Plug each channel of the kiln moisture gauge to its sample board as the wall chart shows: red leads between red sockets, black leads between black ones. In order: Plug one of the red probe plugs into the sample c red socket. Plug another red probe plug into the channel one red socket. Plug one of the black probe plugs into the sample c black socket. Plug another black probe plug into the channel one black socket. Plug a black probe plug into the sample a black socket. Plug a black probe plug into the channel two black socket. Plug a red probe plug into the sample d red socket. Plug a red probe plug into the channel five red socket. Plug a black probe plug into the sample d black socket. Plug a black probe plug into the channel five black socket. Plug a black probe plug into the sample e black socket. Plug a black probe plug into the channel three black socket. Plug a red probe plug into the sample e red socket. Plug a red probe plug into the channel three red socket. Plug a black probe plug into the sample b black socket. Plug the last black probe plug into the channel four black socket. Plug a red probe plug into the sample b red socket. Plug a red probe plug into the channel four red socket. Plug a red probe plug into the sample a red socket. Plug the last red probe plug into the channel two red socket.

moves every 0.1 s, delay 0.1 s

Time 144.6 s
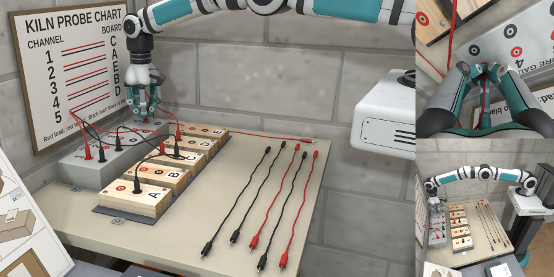C522 R449592537500600500403500523011t500487647i511496648m507510647r492511648l487495647e533505484

Rt500516490i477508482m486480484r515479484l524508484
Rt500520486i471509474m482476478r519475477l530510478
hold
Rt500519487m483477479r518475477l529510477
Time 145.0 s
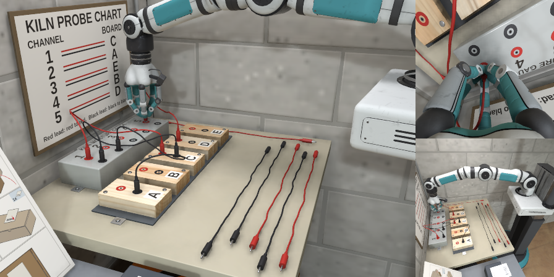C522 R449592537500600500403500523006t500489646i509497647m506508646r493509647l488496647e533505484

Rm483477478l530510477
Rt500520486i471509475m482476477r518474475l531510475
Rt500521486i470509475r519474475
Rt500521485i470510474m481475476r519473474l532510474
Rm481475475l533510473
R502497499t500522484i469510472m481475474r520472472l533511472
Ri468510472m480474473l534511471
